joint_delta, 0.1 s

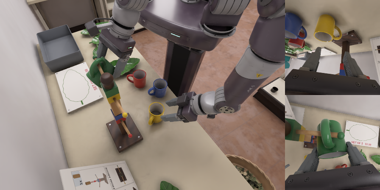R joints -39 26 5 111 -47 35 -103, 445 2 329, 41 -21 -89, -5 -98 21, 71. L joints 33 44 29 109 -101 -44 -3, 368 208 158, 25 -66 -71, 94 35 1, 60. Torso joints 860. Base. Camera 644 333 694, -42 -38 -82, -65 76 -2

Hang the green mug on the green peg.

R494519501481496499510490 B500500500
